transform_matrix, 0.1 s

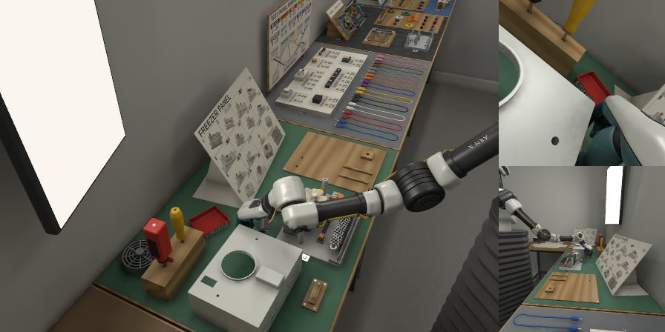R 591 -433 23, 0 0 -100, 71 -71 0, 17, tips 15 24 125, 15 68 126, 6 44 75, -10 40 66, -21 39 60. Base. Camera 814 304 927, -22 -73 -64, -95 32 -3
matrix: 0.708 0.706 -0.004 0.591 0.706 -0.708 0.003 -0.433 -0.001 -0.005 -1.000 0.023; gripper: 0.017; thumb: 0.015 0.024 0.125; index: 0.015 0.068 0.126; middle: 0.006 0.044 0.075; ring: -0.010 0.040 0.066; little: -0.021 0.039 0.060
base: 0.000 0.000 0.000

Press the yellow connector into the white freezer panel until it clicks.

matrix: 0.709 0.706 -0.004 0.591 0.706 -0.709 0.003 -0.433 -0.001 -0.005 -1.000 0.022; gripper: 0.000; thumb: 0.017 0.053 0.115; index: 0.020 0.039 0.114; middle: 0.006 0.044 0.072; ring: -0.010 0.040 0.063; little: -0.021 0.039 0.057
